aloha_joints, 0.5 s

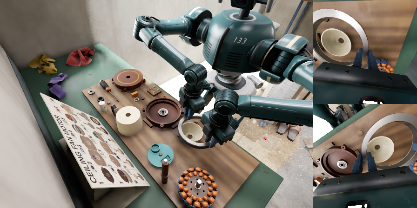R joints 103 5 -103 100 -79 77 -73, 364 57 925, 0 0 -100, 25 97 0, 15. L joints 106 51 -110 118 -84 78 -130, 400 201 924, 1 -1 -100, 25 97 -1, 15. Torso joints 360. Base. Camera 779 347 1485, -45 -54 -71, -76 65 -1
[1.858, 0.897, -1.922, 2.057, -1.473, 1.366, -2.273, 0.14, 1.791, 0.090, -1.792, 1.743, -1.384, 1.336, -1.282, 0.14, 0.360, 0.000, 0.000, 0.000]

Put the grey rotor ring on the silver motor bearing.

[1.862, 0.898, -1.921, 2.057, -1.471, 1.372, -2.272, 0.06, 1.795, 0.091, -1.790, 1.745, -1.383, 1.340, -1.274, 0.05, 0.361, 0.002, -0.079, 0.002]
